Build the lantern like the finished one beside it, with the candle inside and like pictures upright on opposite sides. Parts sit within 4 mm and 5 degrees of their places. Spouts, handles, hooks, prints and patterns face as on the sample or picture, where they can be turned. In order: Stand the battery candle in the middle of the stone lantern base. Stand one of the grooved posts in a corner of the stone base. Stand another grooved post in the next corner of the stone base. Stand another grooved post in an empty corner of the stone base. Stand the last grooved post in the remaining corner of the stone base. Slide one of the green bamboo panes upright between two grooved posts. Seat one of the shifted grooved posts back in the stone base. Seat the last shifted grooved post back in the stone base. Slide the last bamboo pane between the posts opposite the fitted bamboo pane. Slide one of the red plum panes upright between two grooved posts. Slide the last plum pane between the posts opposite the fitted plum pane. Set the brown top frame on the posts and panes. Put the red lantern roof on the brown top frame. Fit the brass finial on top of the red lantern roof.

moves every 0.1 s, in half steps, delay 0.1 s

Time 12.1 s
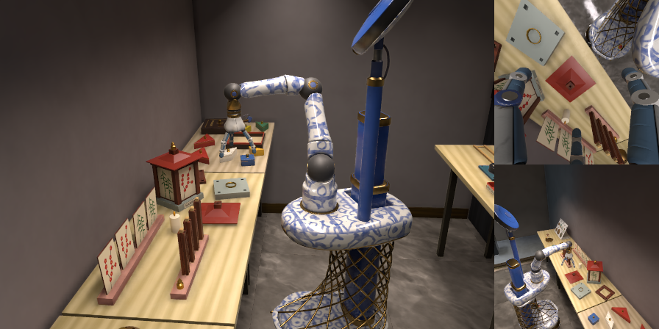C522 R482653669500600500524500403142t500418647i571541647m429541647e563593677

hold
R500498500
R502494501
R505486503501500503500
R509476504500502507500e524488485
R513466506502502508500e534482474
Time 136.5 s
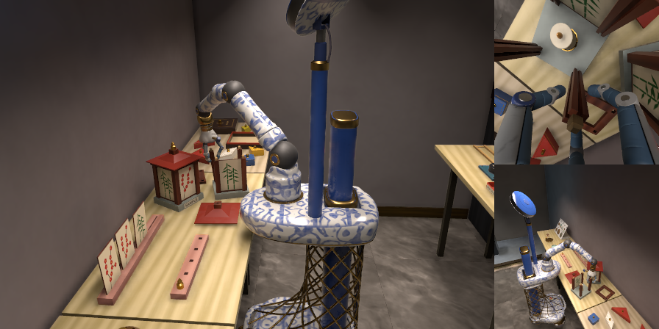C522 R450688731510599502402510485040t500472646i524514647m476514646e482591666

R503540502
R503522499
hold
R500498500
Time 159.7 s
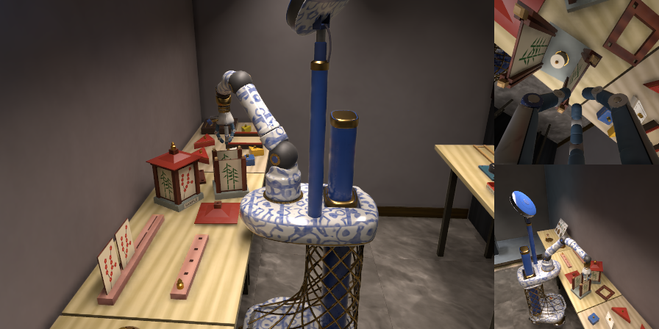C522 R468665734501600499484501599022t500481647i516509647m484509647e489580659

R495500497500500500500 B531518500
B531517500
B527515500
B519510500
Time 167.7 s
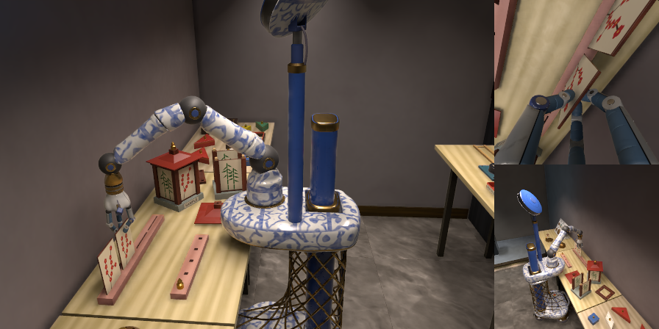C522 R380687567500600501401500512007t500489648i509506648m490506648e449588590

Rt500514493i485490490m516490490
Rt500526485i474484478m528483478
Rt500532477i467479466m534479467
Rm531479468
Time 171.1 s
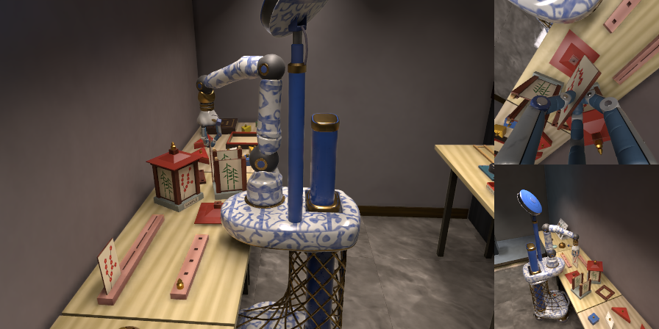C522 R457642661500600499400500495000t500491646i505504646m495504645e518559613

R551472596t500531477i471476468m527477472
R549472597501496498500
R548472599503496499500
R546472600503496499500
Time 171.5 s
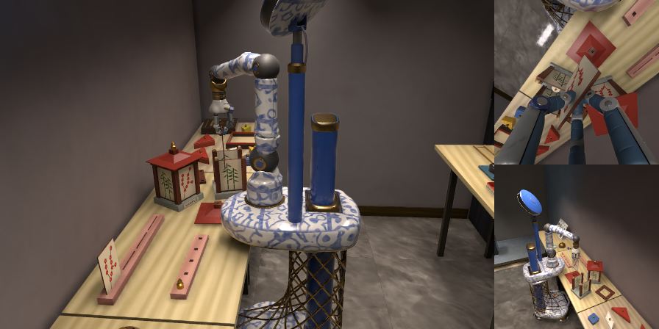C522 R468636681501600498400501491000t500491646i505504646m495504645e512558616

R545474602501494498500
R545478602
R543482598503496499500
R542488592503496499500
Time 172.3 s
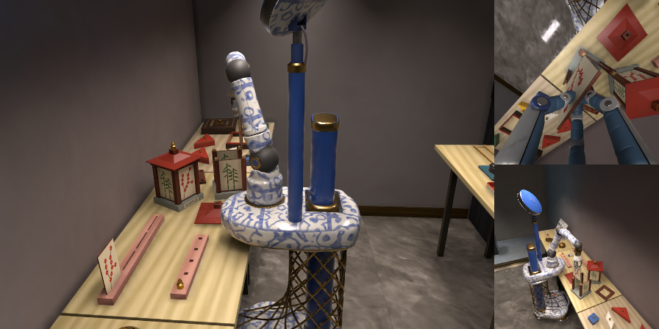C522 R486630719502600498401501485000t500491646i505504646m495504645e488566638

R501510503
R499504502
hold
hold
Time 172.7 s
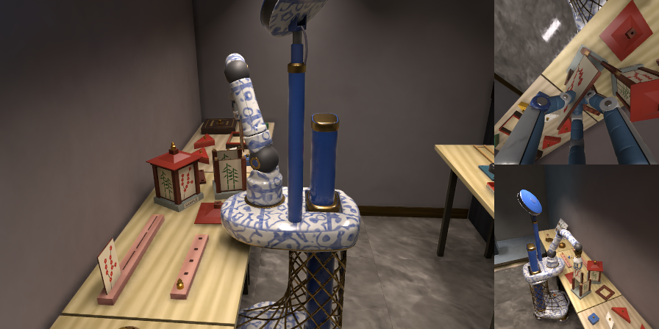C522 R487633720502600499401502485000t500491646i505504646m495504645e488566639

hold
R500500500i472476470m525476474
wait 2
R498506499501498503500
R497514498499498504500
R498520499
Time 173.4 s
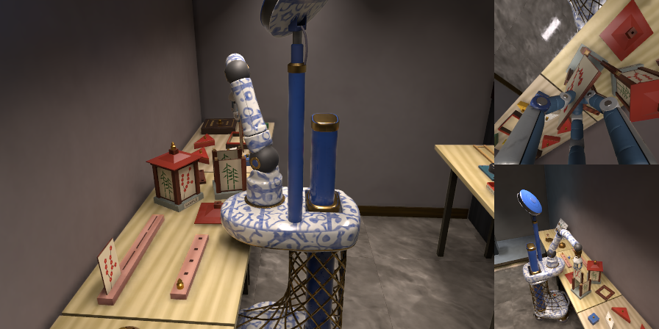C522 R486634720501600499401500484000t500491646i505504646m495504645e488566639

R500520500
R500514500
R500506500t500532476i473475470m524476475
hold
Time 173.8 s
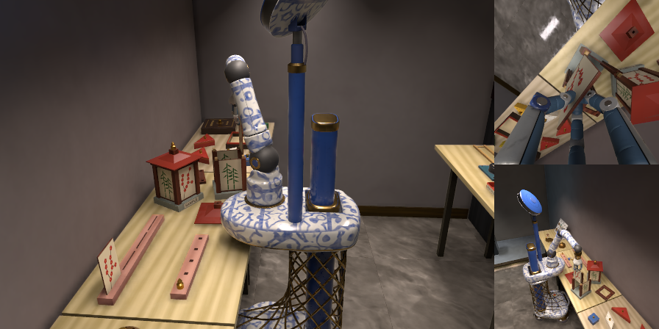C522 R486638720500600499401500484000t500491646i505504646m495504645e488566639

hold
hold
R500500500
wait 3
R498500499i474475471m523475476
R497500501
R497500501
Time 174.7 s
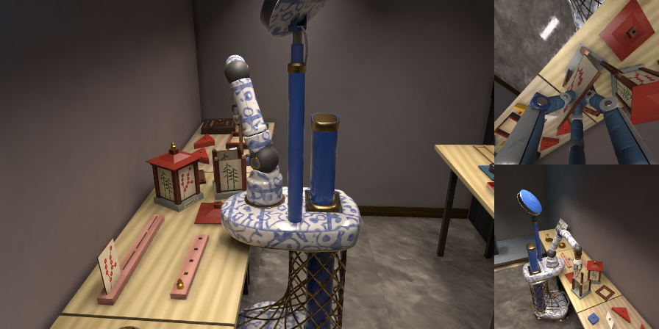C522 R486638720500600499401500484000t500491646i505504646m494504645e488567639

hold
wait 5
R500502500t500532475m522475476
R500506500
R500508500
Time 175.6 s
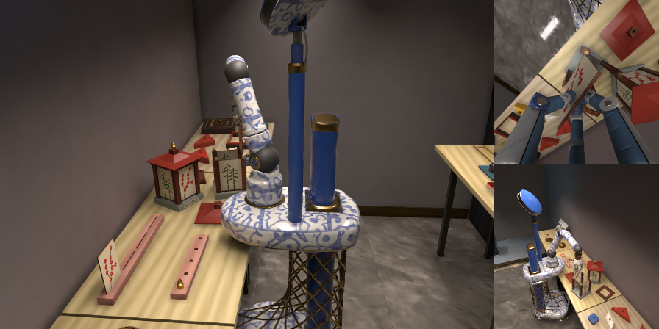C522 R486639720500600499401500484000t500491646i505504646m494504645e488567640

R500506500
R500504500
Ri475475472m521475477
hold
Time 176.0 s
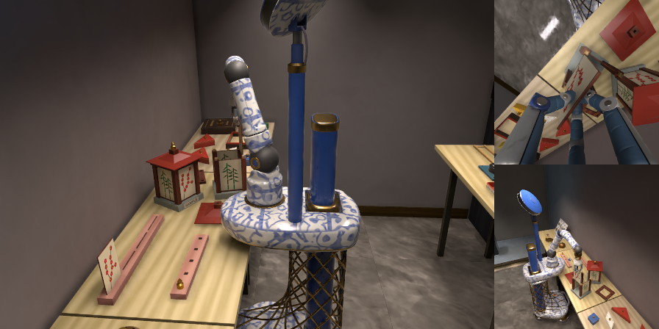C522 R486640720500600499401500484000t500491646i505504646m494504645e487567640

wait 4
R500512500
R500524500
R500536500
R501546498502500501500m520475478
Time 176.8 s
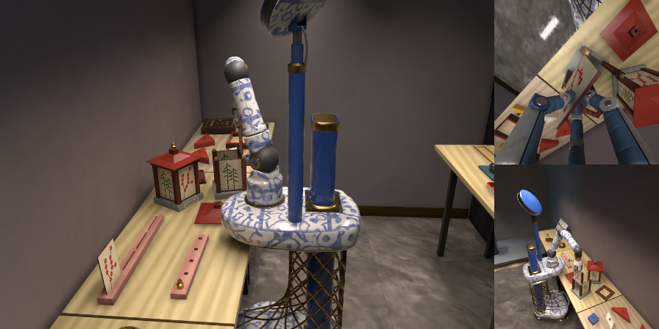C522 R486643720500600499401500484000t500490646i505504646m494504645e487567640

R501560498
R501570498i476474472
R500576500
R503576499500498500500
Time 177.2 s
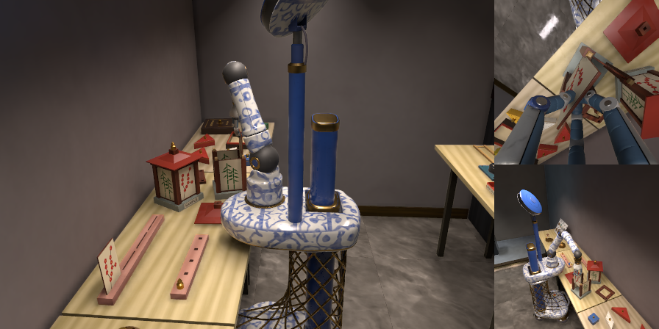C522 R486656720499600499401499484000t500490646i505504646m494504645e485569643

R501576498
R501574498502500501500e480520523
R500562500
R500550500
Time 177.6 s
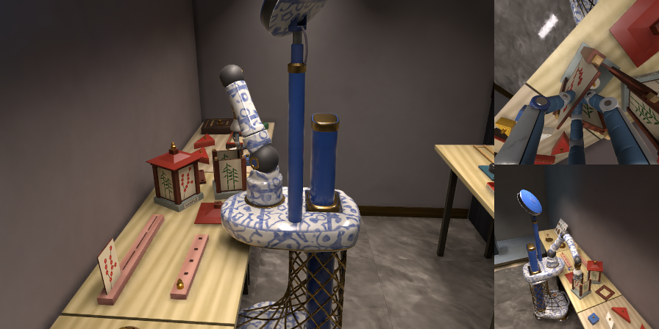C522 R486672720499600499401499483000t500490646i505504646m494504645e482573648

R501538498t500533474i477474473m519475479
R501526498
hold
R500502500
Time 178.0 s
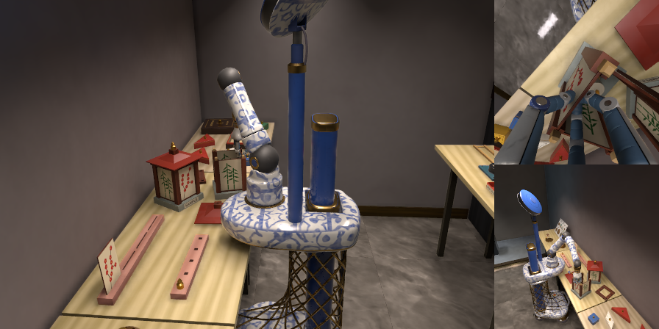C522 R486681720499600500401499483000t500490646i505504646m494504645e480575651

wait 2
Rt500519489i485487488m512488491
Rt500501500i499500500m501500500
Rt500499500i501500500m499500500
Rt500498500i501500500m499500500
Rt500498499i502500499m498500499
Rt500498499i502500499m498500499
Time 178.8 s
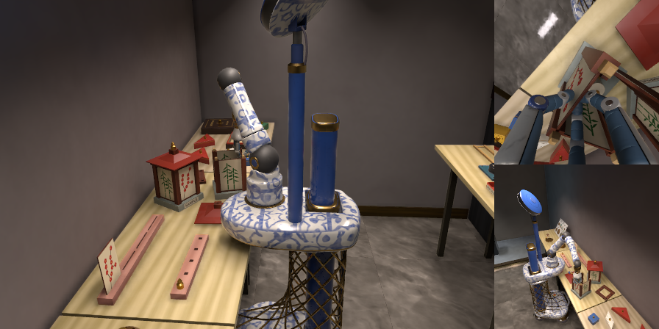C522 R486682720499600500401499483005t500487647i507506647m493505646e480575651

Rt500492500i509504500m491504500
Rt500493500i511505500m490505501
Rt500496500m492504501
Ri504502501m497501501
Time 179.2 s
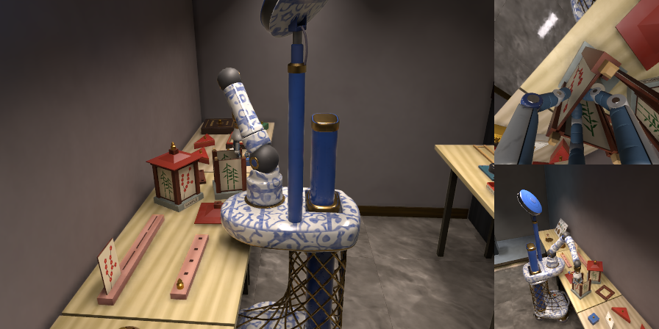C522 R486682720499600500401499483021t500480646i515509646m485509646e480575652

hold
Ri499499500
Ri499499500
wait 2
R500476500
R498448499
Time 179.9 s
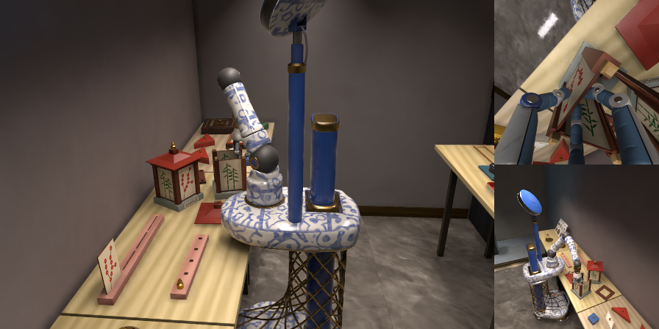C522 R486681720499600500401499483023t500480646i517510647m484509647e480575651

R493424488
R483414475t500497500i503502500m497502500
R468428447500502500500
R457448424498504499500t500497500m497502500
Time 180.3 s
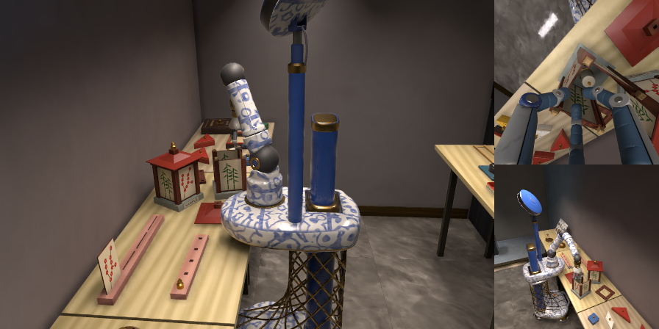C522 R484665716499600501401499483025t500479646i518510647m482510647e483570643

R449470411498504499500
R445486406497504501500
R444498403497504501500
R444502403498504499500
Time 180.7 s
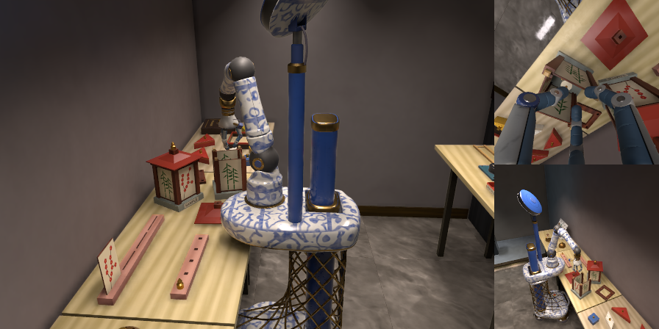C522 R472659697499600500401499487030t500477646i520511647m480511647e492562627

R444504403498504499500
R444506403499504502500
R446506404499504502500
R446506404497504501500
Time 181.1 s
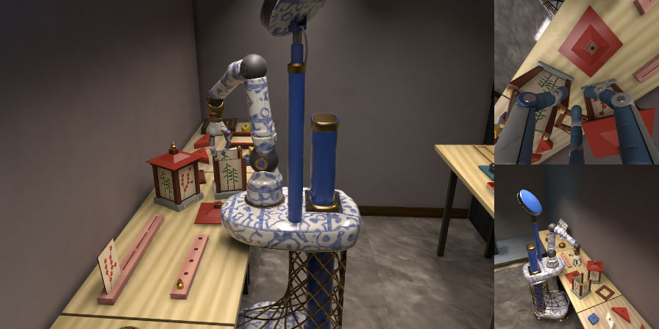C522 R460660676499600501401499490030t500477646i520511647m480511647e503559619

R446506404497504501500
R443506405498504499500
R446506404498504499500
R443506405497504501500
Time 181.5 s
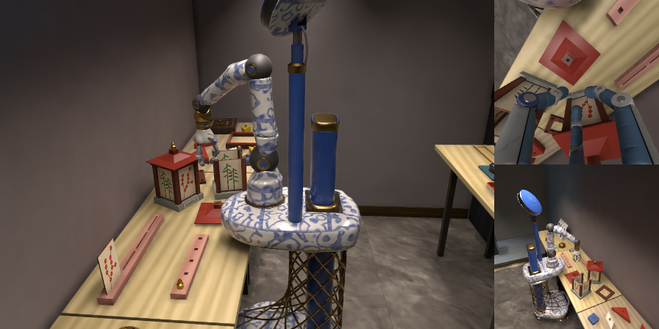C522 R448662655500600501400500493030t500477646i520511647m480511647e507559616

R445506406499504502500
R444506403499504502500
R444506403497504501500
R443506405497504501500
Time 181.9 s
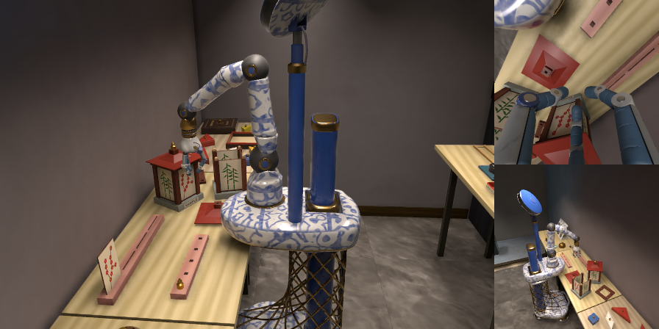C522 R436663635499600501400499496030t500477646i520511647m480511647e504559614

R443508405497504501500
R443506405497506501500
R443506405
R443506405499504502500
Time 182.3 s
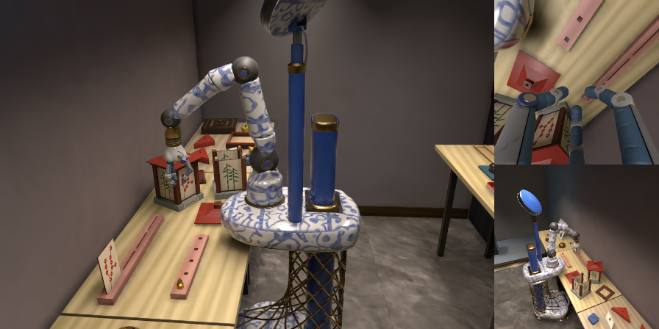C522 R424664614500600501400500500030t500477646i520511647m480511647e495560610

R441508404499504502500e448514463
R443508405499504502500
R444508403497504501500
R445506406497504501500
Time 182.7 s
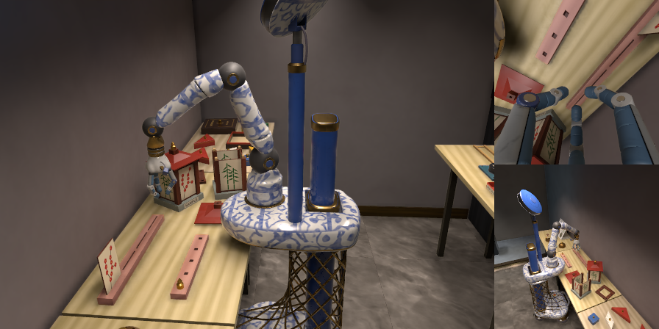C522 R411666594500600501400500503030t500477646i520511647m480511647e484563603

R441506404499504502500
R443508405499504502500
R443508405499504502500
R443506405499504502500
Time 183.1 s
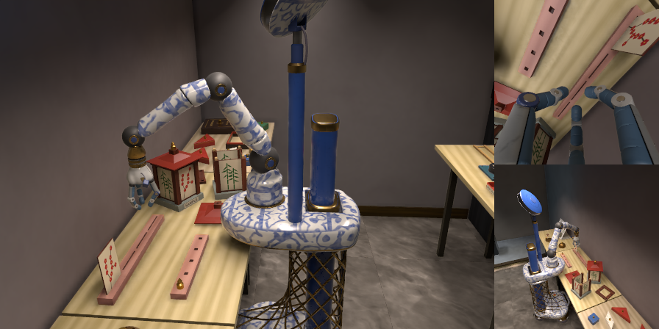C522 R399667573500600501400500506030t500477646i520511647m480511647e472569594

R443508405497504501500
R443510405497504501500
R443512405499504502500
R444516408499504502500
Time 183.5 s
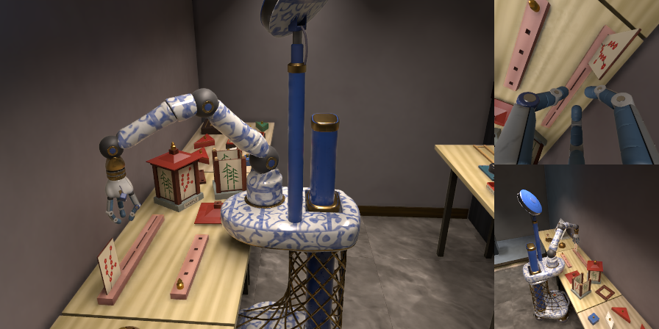C522 R387668552500600501400500509030t500477646i520511647m480511647e460580583

R449524418499504502500
R456530433499504502500
R472534455
R487534480
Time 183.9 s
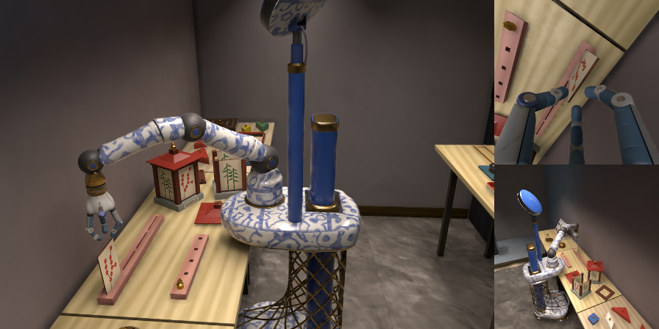C522 R377674536500600502401499512030t500477646i520511647m480511647e450598573

R495524497
R497512501
R498506499
hold
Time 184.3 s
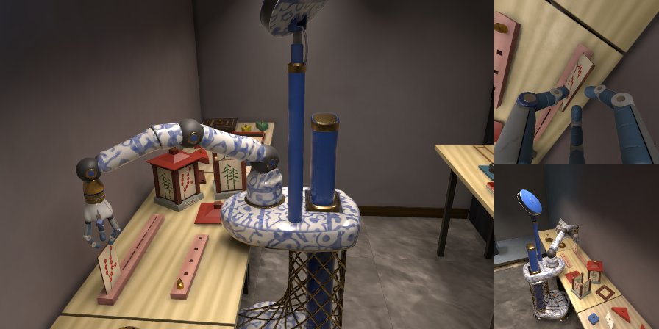C522 R376678534499600501401499512030t500477646i520511647m480511647e448602571

hold
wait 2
R499520502498500499500
R501538503498502499500
R499542502
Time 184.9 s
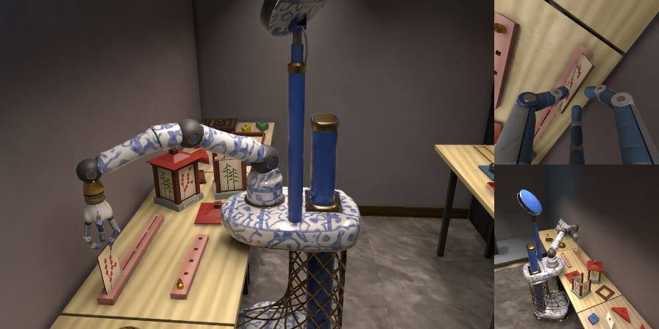C522 R376680534499600501401499512030t500477646i520511647m480511647e447603571

R500534500
R500520500
hold
hold
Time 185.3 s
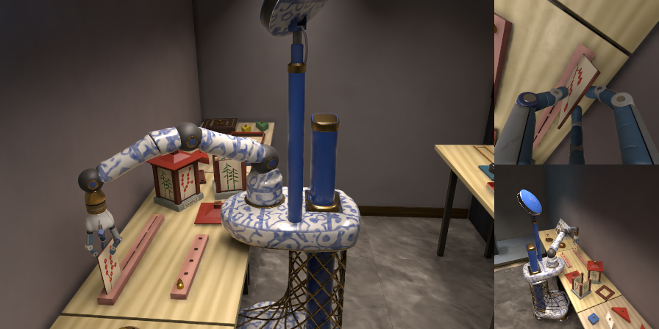C522 R376687534500600500401500513030t500477646i520511647m480511647e446605571

Rt500502500i497498500m503498500
Rt500504500i496497500m505497500
Rt500504500i496497500
Rt500504500i495497500m505497500
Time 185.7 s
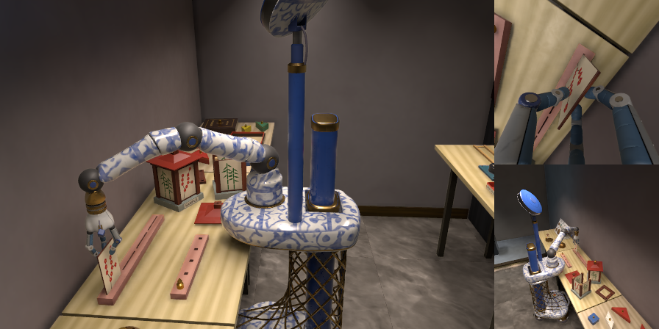C522 R376687534500600500401500513024t500480646i517510647m483510647e446605571

Rt500504500i495498500m505497500
Rt500504501i495498500m505497500
Rt500504501i495497500m505497500
Rt500505500i495497500m505497500
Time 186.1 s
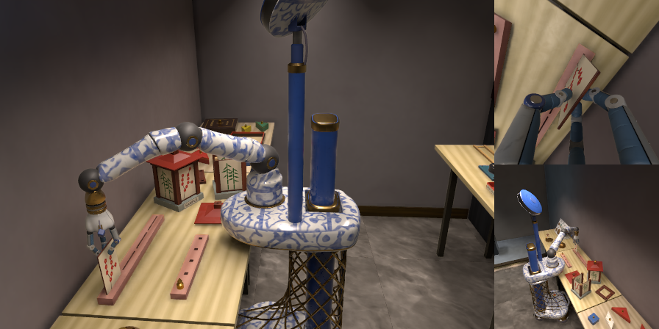C522 R376687534500600500401500513013t500484647i512507647m489507647e446605571

Rt500506500i495497500m505497500
Ri495497499m506497499
Rt500502499i498498499m502498499
Rt500513492i485490489m516490489
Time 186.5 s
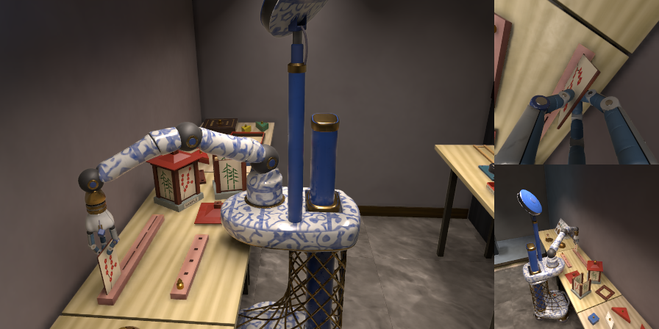C522 R376687534500600500401500513004t500488648i508505648m493505648e446605571

Rt500524484i472483476m528483476
Rt500531478i466479465m535479464
Rt500529479i467480467m533480466
Ri467480467m533480466
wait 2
R500480500
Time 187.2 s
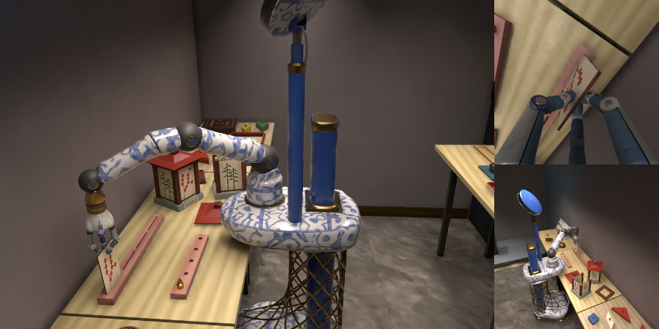C522 R376687534500600500401500513000t500490646i505504645m495504646e446605571

R500458500
R502440501
R503430507
R512426529500498500500
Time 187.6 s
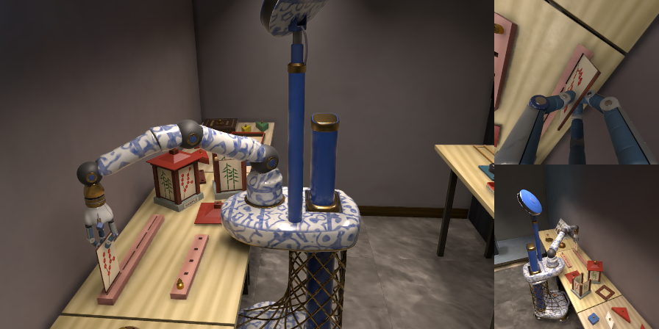C522 R376679534499600500401499513000t500490646i505504645m495504646e447602571

R523428556
R535440578501496498500
R540454589501496498500
R541464594501496498500
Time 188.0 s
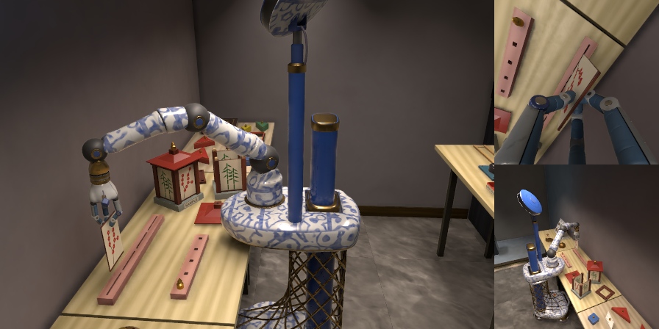C522 R380665545499600500401499511000t500490646i505504645m495504646e454589579

R540470599501496498500
R540472599501496498500
R540472599501496498500
R540474599501496498500
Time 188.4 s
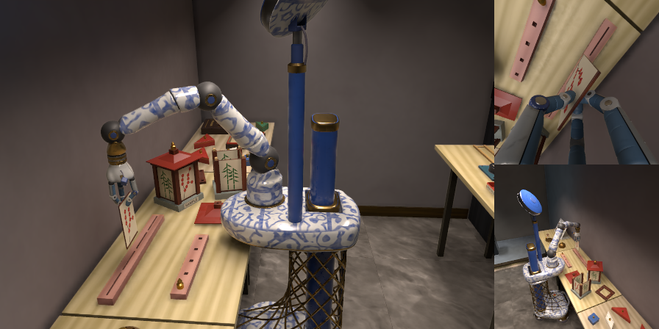C522 R389658565499600500400499508000t500490646i505504645m495504646e465575590

R540474599501496498500
R541474597
R541474597501496498500
R541474597
